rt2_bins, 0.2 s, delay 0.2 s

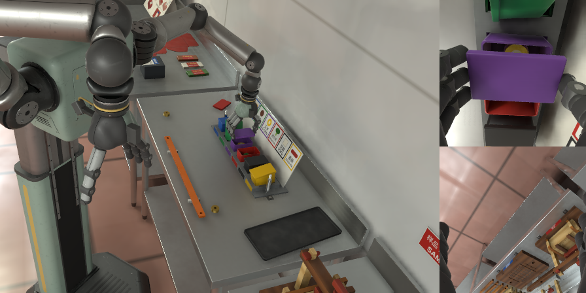R 454 -309 549, 0 0 -100, 0 100 0, 126, tips 0 -75 145, 23 74 147, 0 74 147, -23 74 147. L 324 610 107, 0 0 -100, 65 76 0, 85, tips 0 54 145, 23 -49 147, 0 -49 147, -23 -49 146. Base. Camera 901 -799 1101, -35 73 -58, 86 50 11

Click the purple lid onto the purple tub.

0 128 128 128 128 128 128 0 128 128 128 128 128 128 128 128 128 128 128 128 128 127 118 128 128 128 112 128 128 128 128 128 128 128 128 128 128 128 128 128 128 128
